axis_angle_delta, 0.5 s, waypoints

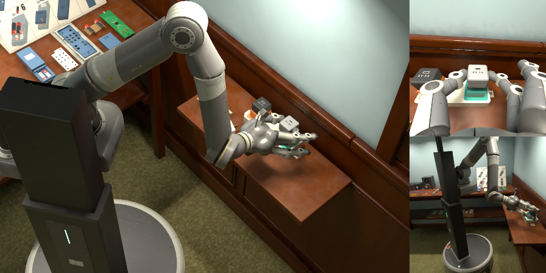R 277 -571 112, 73 -59 -33, -62 -78 2, 38, tips 0 -32 175, 30 94 176, 0 30 178, -30 95 176. Base. Camera -958 -581 1652, 59 13 -80, 22 -98 1

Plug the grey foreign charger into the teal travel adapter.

position: 0.0 0.0 -1.4; gripper: 2.4; thumb: 0.0 3.8 -1.7; index: 0.0 0.0 0.0; middle: 0.0 -5.7 -3.3; ring: 0.0 0.0 0.0
base: 0.0 0.0 0.0
